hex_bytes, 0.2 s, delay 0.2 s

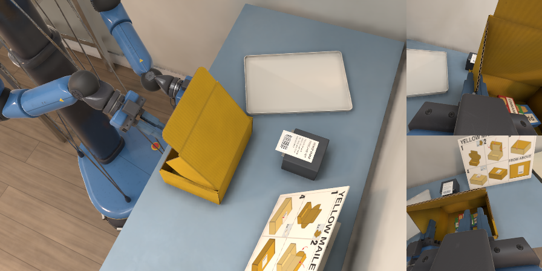R -197 846 477, 78 54 -33, -43 7 -90, 15. L -50 974 642, 92 12 -36, -36 -4 -93, 7. Base. Camera 1123, -8 88 47, 100 10 0

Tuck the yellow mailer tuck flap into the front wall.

97B7338657FB8207E6F20800800800800800800FFF800800800
